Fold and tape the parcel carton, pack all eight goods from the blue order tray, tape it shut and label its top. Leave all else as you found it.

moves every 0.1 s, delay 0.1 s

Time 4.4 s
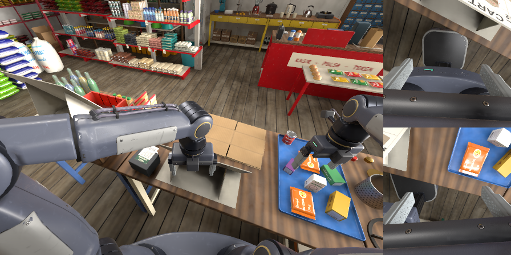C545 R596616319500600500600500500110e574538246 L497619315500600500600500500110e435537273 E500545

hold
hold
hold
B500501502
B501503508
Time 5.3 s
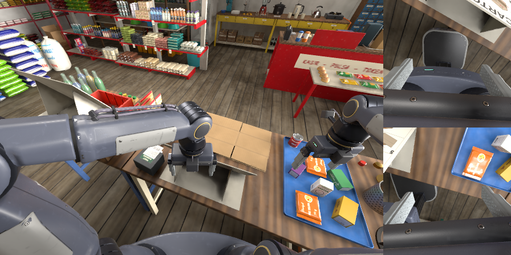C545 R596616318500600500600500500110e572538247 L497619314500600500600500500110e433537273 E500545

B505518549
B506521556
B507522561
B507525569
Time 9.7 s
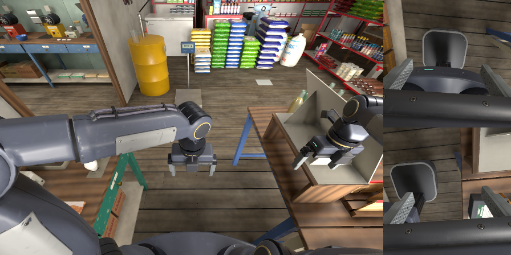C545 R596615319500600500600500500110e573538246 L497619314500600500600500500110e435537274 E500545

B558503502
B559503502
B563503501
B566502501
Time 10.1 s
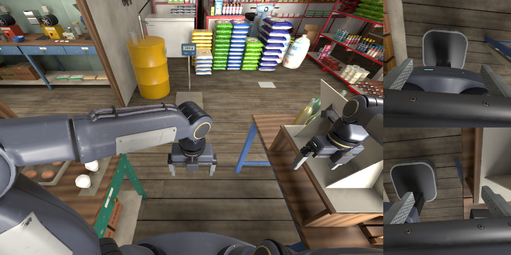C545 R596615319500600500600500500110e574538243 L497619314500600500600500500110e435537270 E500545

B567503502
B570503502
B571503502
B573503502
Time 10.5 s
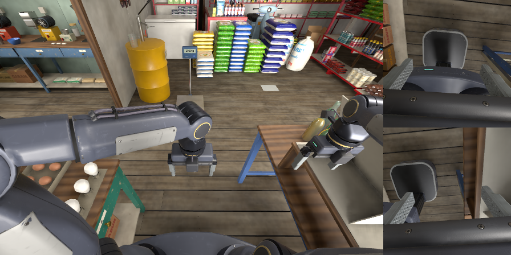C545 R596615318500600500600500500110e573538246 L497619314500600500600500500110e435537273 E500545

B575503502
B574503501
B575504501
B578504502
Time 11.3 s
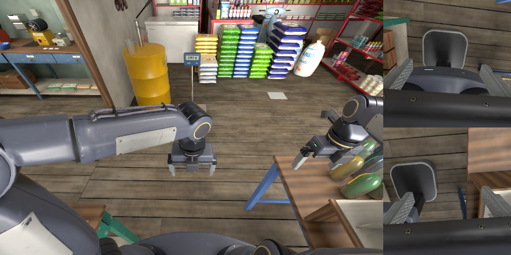C545 R596615318500600500600500500110e573538242 L497619314500600500600500500110e435537269 E500545

B577504502
B576503502
B573503502
B574503501
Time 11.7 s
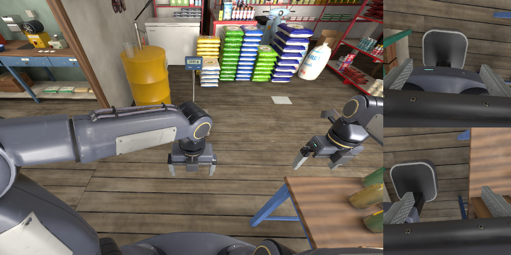C545 R596615318500600500600500500110e574538241 L497619314500600500600500500110e435537269 E500545

B573503501
B570503502
B568503502
B566503502
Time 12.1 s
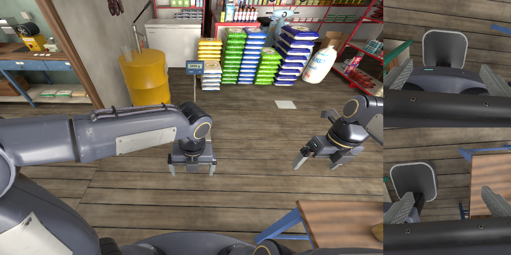C545 R596616318500600500600500500110e574538242 L497619314500600500600500500110e435537269 E500545

B563503501
B561503501
B557502502
B554502502
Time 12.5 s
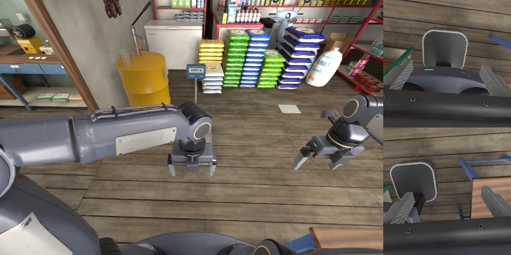C545 R596616318500600500600500500110e574538242 L497619314500600500600500500110e435537270 E500545

B552502501
B548502501
B545502501
B541502501
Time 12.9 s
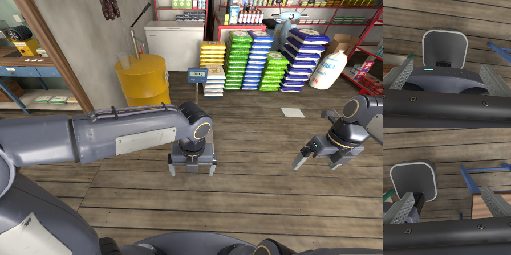C545 R596615318500600500600500500110e574538243 L497619314500600500600500500110e435537270 E500545

B537502501
B533502501
B530501500
B526501500
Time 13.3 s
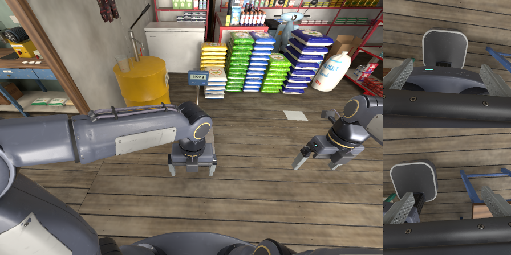C545 R596615318500600500600500500110e573538245 L497619314500600500600500500110e435537273 E500545

B521501501
B518501501
B513500500
B509500500
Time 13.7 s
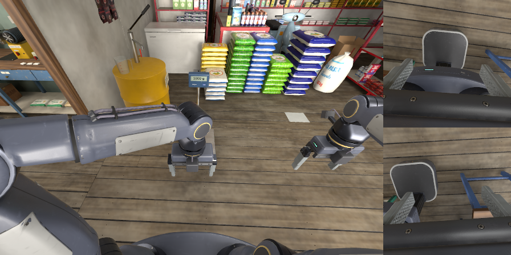C545 R596615318500600500600500500110e573538245 L497619314500600500600500500110e435537272 E500545

hold
B503500498
B506499494
B513498487
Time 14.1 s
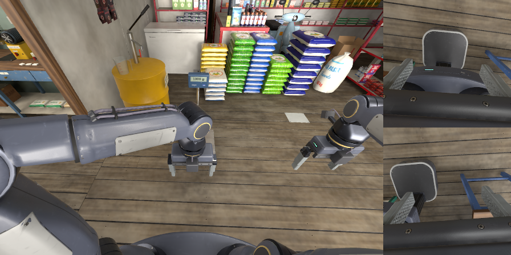C545 R596615318500600500600500500110e573538246 L497619314500600500600500500110e435537273 E500545

B520497481
B526495475
B533494468
B539492461
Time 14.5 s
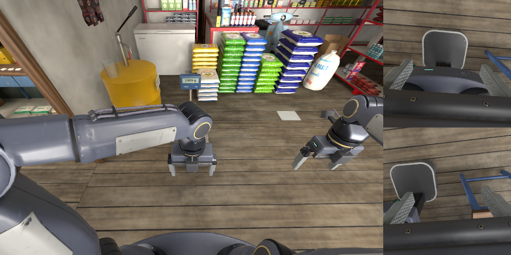C545 R596615318500600500600500500110e573538245 L497619314500600500600500500110e434537271 E500545

B544491456
B549490452
B555489446
B558488442
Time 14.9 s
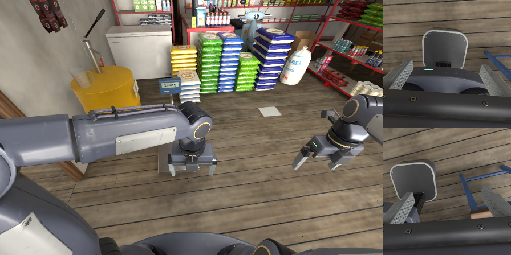C545 R596615319500600500600500500110e573538245 L497619315500600500600500500110e434537269 E500545

B561487440
B566485435
B569485432
B571484429
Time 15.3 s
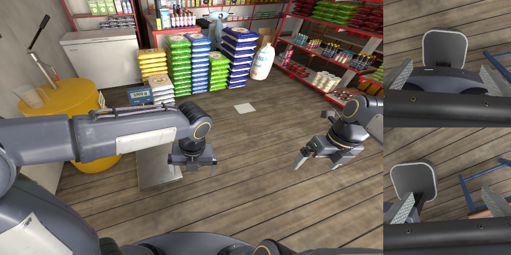C545 R596615319500600500600500500110e573538245 L497619315500600500600500500110e434537268 E500545

B571484430
B573483427
B573484427
B572484428
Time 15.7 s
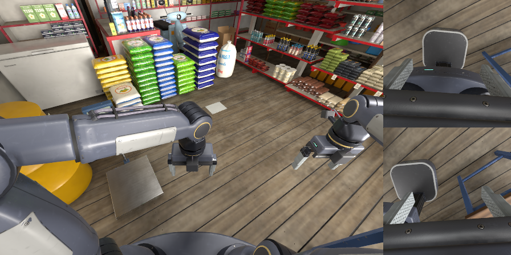C545 R596615318500600500600500500110e573538244 L497619314500600500600500500110e433537267 E500545

B571484430
B570484431
B569485431
B566486435
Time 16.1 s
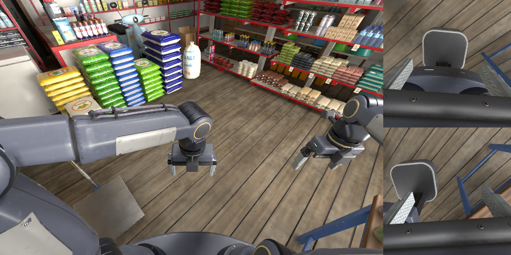C545 R596615318500600500600500500110e573538244 L497619314500600500600500500110e433537268 E500545

B562486439
B558487443
B554489446
B549490451
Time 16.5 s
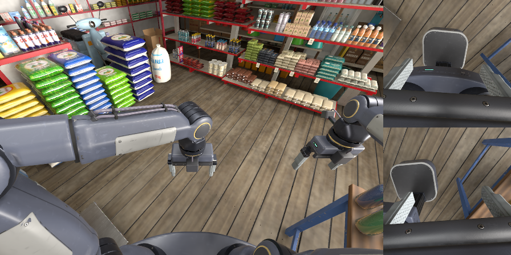C545 R596615318500600500600500500110e573538244 L497619314500600500600500500110e433537269 E500545

B544491457
B539492462
B532494468
B527495473
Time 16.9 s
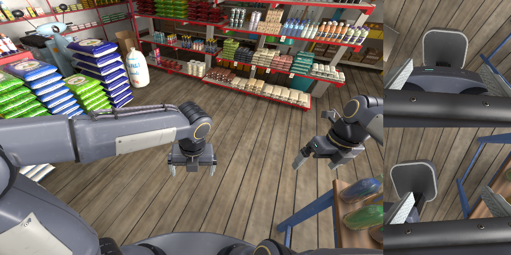C545 R596616318500600500600500500110e573538244 L497619314500600500600500500110e434537270 E500545

B521497480
B514498486
B507499493
B503499497
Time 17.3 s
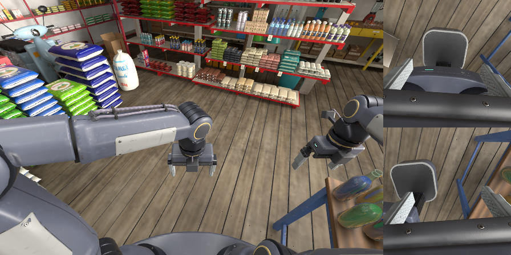C545 R596616318500600500600500500110e573538245 L497619314500600500600500500110e434537272 E500545

B505500497
B511500494
B517500490
B523500486
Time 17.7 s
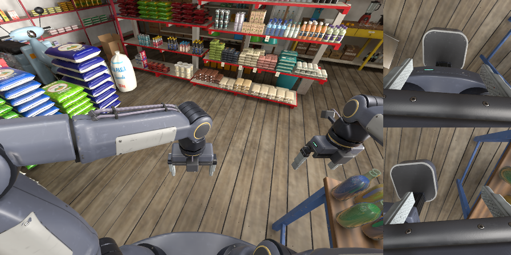C545 R596615319500600500600500500110e574538246 L497619315500600500600500500110e435537273 E500545

B528500483
B534499480
B539499477
B543499474
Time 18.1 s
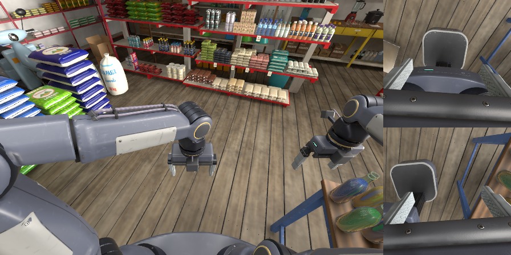C545 R596615319500600500600500500110e574538245 L497619314500600500600500500110e434537271 E500545

B548499471
B553498468
B558498465
B561498463
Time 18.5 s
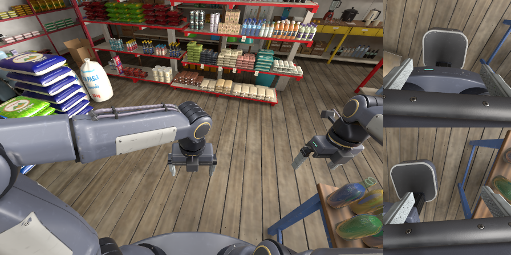C545 R596615318500600500600500500110e574538244 L497619314500600500600500500110e434537270 E500545

B563498462
B566498461
B570498458
B572497456
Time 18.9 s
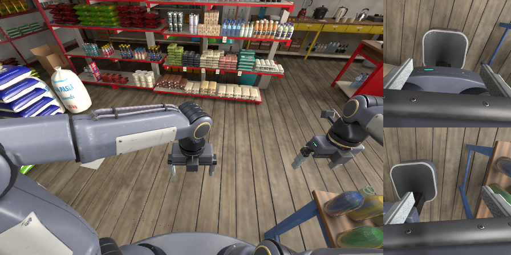C545 R596615319500600500600500500110e574538244 L497619315500600500600500500110e434537269 E500545

B573497455
B575497455
B576497455
B576496455
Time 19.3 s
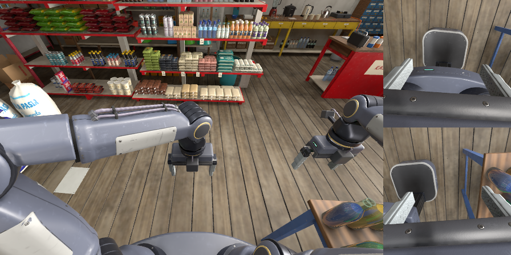C545 R596615318500600500600500500110e574538243 L497619314500600500600500500110e434537268 E500545

B575496454
B575497454
B574498456
B574497456
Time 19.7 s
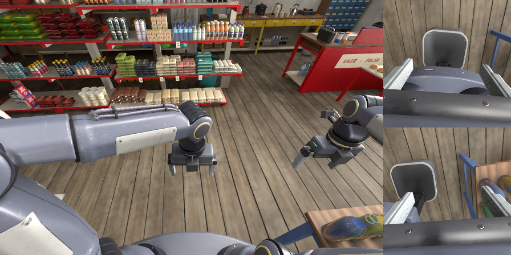C545 R596615318500600500600500500110e573538243 L497619314500600500600500500110e434537268 E500545

B571497457
B568497459
B567498459
B563498462
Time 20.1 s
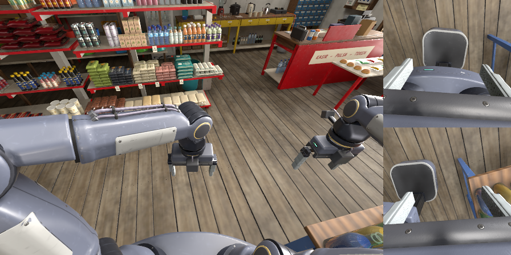C545 R596615318500600500600500500110e573538243 L497619314500600500600500500110e434537269 E500545

B559498465
B556498466
B551498469
B546499472
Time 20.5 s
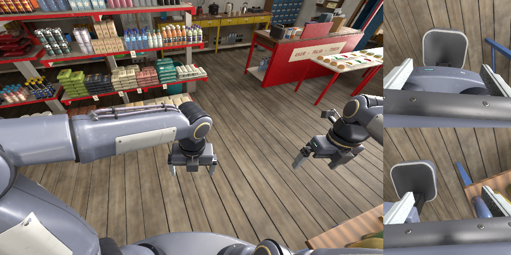C545 R596616318500600500600500500110e573538243 L497619314500600500600500500110e434537269 E500545

B542499475
B537499477
B532499481
B526500485
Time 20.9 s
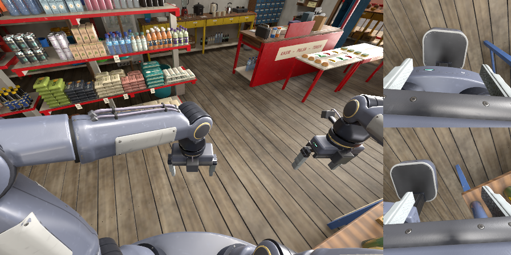C545 R596616318500600500600500500110e573538244 L497619314500600500600500500110e434537270 E500545

B522500487
B515500491
B510500494
hold
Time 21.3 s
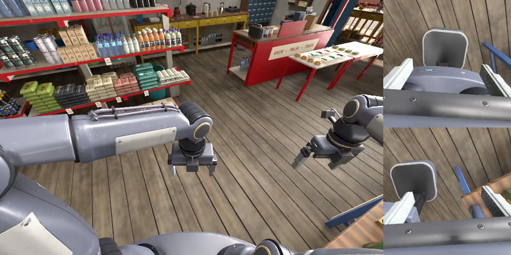C545 R596615318500600500600500500110e573538245 L497619314500600500600500500110e435537273 E500545

B504500497
B508501493
B515502488
B522502484
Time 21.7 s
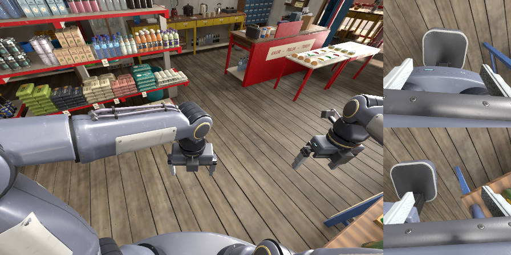C545 R596615319500600500600500500110e573538246 L497619315500600500600500500110e434537273 E500545

B529502479
B535503473
B540503469
B545503466
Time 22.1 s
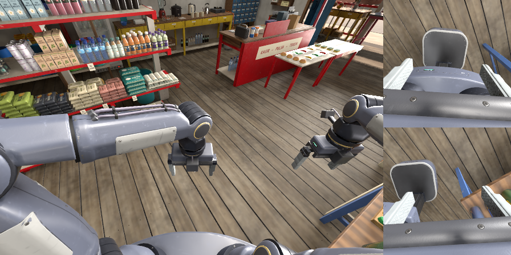C545 R596615318500600500600500500110e574538245 L497619314500600500600500500110e434537271 E500545

B551503461
B557504457
B561504454
B565504451
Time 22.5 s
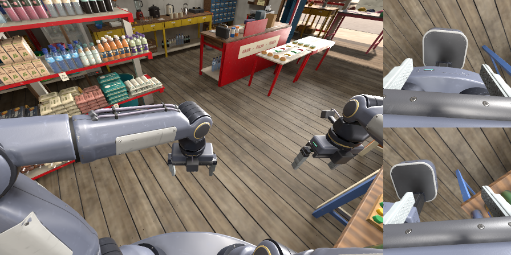C545 R596615318500600500600500500110e573538246 L497619314500600500600500500110e435537273 E500545

B566504450
B569504447
B572503445
B574503444
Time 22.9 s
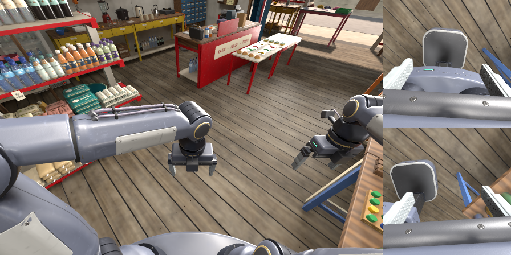C545 R596615318500600500600500500110e574538244 L497619314500600500600500500110e435537268 E500545

B575504444
B575504443
B574504444
B573504445
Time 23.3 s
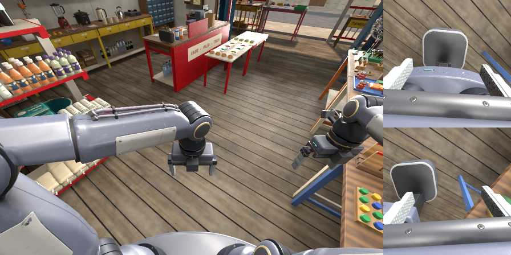C545 R596615318500600500600500500110e574538243 L497619314500600500600500500110e435537268 E500545

B573504444
B571504446
B569504448
B563503452
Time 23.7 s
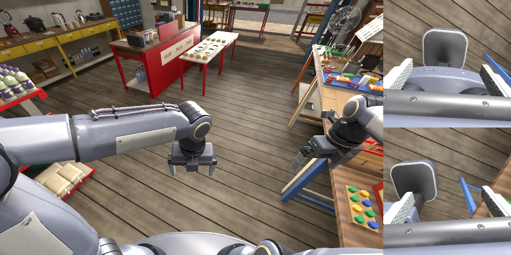C545 R596616318500600500600500500110e574538243 L497619314500600500600500500110e435537268 E500545

B562503453
B555504458
B551504461
B547503464
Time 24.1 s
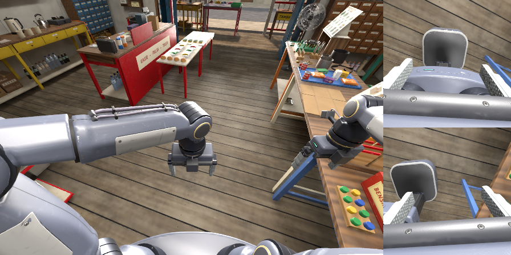C545 R596616318500600500600500500110e574538243 L497619314500600500600500500110e434537269 E500545

B543503468
B535503474
B529502478
B523502482
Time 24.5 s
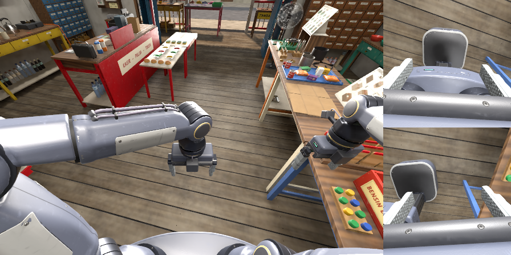C545 R596616318500600500600500500110e574538244 L497619314500600500600500500110e435537270 E500545

B516502487
B510501492
B504500497
B504501497
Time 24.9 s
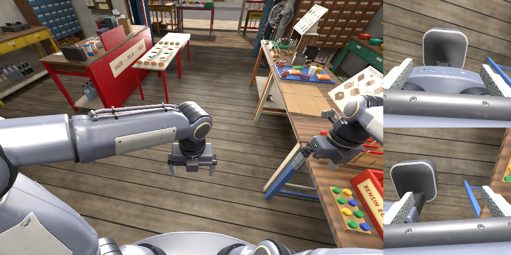C545 R596615318500600500600500500110e573538245 L497619314500600500600500500110e435537272 E500545

B509503494
B515505490
B521506486
B527508482
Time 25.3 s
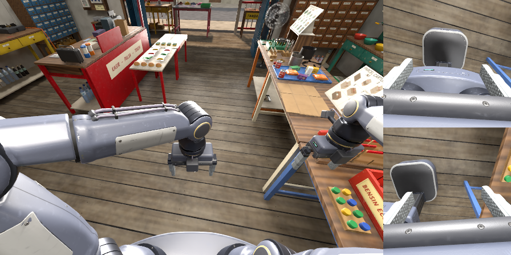C545 R596615318500600500600500500110e574538246 L497619314500600500600500500110e435537272 E500545

B533510477
B538511474
B542512471
B547514467
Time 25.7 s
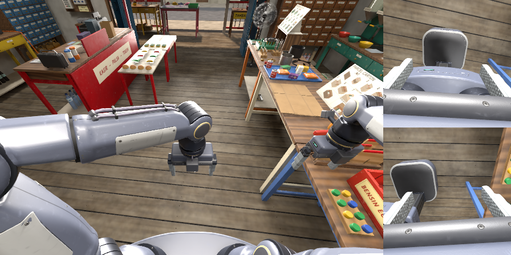C545 R596615319500600500600500500110e573538246 L497619314500600500600500500110e435537274 E500545

B553515463
B557516461
B560516459
B564517456
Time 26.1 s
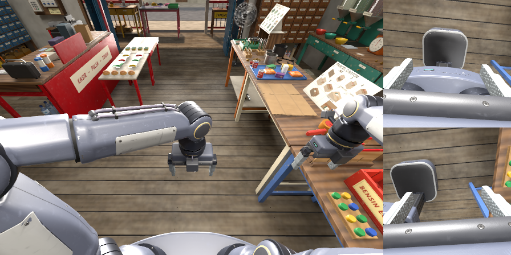C545 R596615318500600500600500500110e574538244 L497619314500600500600500500110e435537269 E500545

B566518454
B569519453
B572520451
B571519451
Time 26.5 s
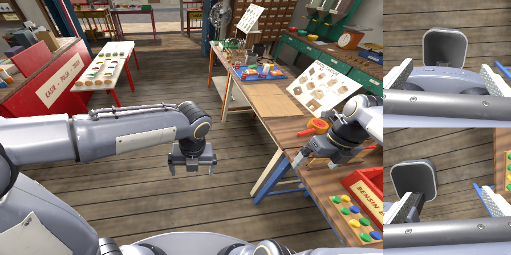C545 R596615318500600500600500500110e575538244 L497619314500600500600500500110e435537269 E500545

B572519450
B571519451
B574520450
B572520451
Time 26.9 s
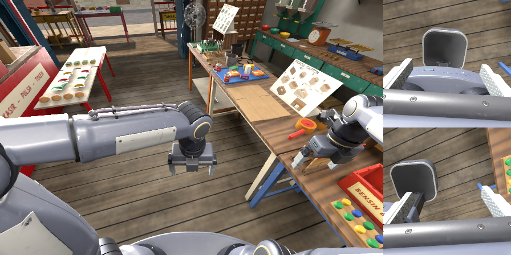C545 R596615318500600500600500500110e573538246 L497619314500600500600500500110e435537274 E500545

B570519452
B569518452
B564517456
B563517457
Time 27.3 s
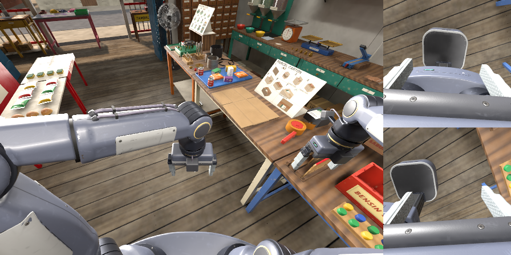C545 R596615318500600500600500500110e575538243 L497619314500600500600500500110e435537268 E500545

B558517460
B555516462
B549514466
B546513468
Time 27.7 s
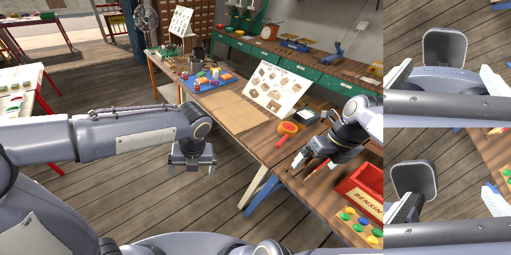C545 R596615318500600500600500500110e575538244 L497619314500600500600500500110e435537269 E500545

B541512471
B535510476
B529508480
B524507483
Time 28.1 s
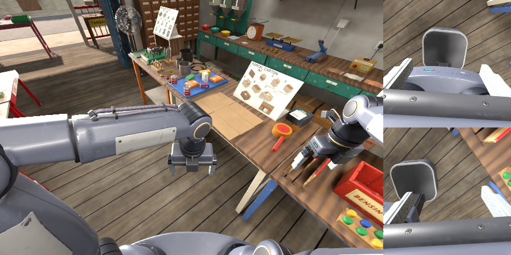C545 R596615318500600500600500500110e574538244 L497619314500600500600500500110e435537270 E500545

B518506488
B512504492
B506502496
B503502496
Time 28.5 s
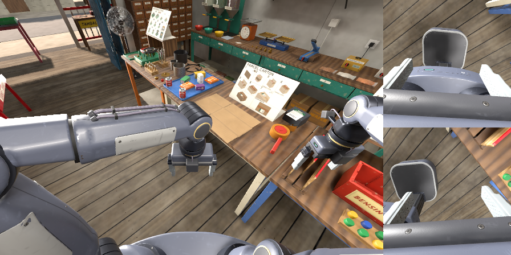C545 R596615318500600500600500500110e574538245 L497619314500600500600500500110e435537272 E500545

B504507492
B508515485
B513522477
B517528470
